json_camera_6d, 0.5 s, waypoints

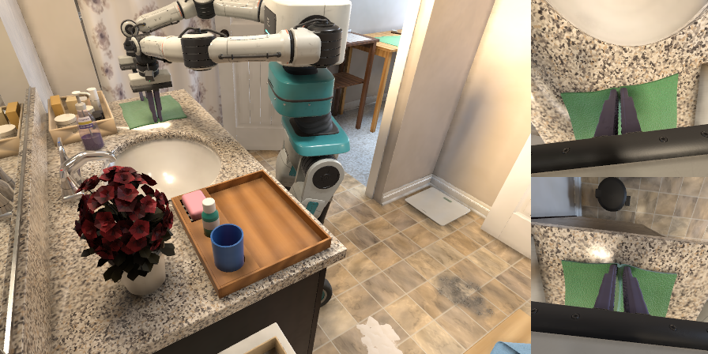R -498 -330 1333, 4 87 50, 89 -25 38, 12. L -392 -215 1171, -5 76 65, -89 26 -38, 6. Base. Camera 514, 0 -82 -57
{"right": {"position": [-0.498, -0.330, 1.333], "rotation": [-0.458, -0.426, 0.780, 0.888, -0.254, 0.383], "gripper": 0.012}, "left": {"position": [-0.392, -0.215, 1.171], "rotation": [0.459, 0.596, -0.659, -0.887, 0.262, -0.380], "gripper": 0.006}, "base": [0.000, 0.000, 0.000]}

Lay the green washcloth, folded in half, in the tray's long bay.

{"right": {"position": [-0.497, -0.331, 1.331], "rotation": [-0.458, -0.425, 0.781, 0.888, -0.261, 0.379], "gripper": 0.006}, "left": {"position": [-0.392, -0.214, 1.170], "rotation": [0.460, 0.593, -0.661, -0.887, 0.264, -0.380], "gripper": 0.007}, "base": [0.000, 0.000, 0.000]}
